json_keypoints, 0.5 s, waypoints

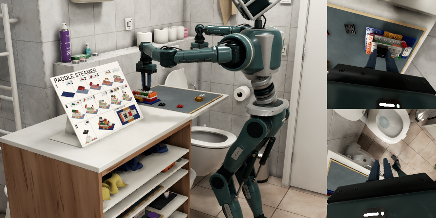R 548 -297 1034, -1 -1 -100, -62 -79 1, 12. L 558 260 978, 0 1 -100, 100 5 0, 25. Base. Camera -767 1927 1506, 56 -77 -30, -81 -59 0
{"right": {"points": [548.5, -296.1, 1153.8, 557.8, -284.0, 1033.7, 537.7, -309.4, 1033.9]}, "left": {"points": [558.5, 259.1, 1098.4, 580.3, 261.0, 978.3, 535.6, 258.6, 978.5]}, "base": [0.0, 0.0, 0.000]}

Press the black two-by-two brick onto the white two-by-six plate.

{"right": {"points": [548.8, -295.9, 1153.4, 558.0, -283.8, 1033.2, 538.0, -309.2, 1033.5]}, "left": {"points": [557.8, 258.9, 1095.2, 567.2, 260.1, 975.2, 547.2, 259.1, 975.3]}, "base": [0.0, 0.1, 0.000]}
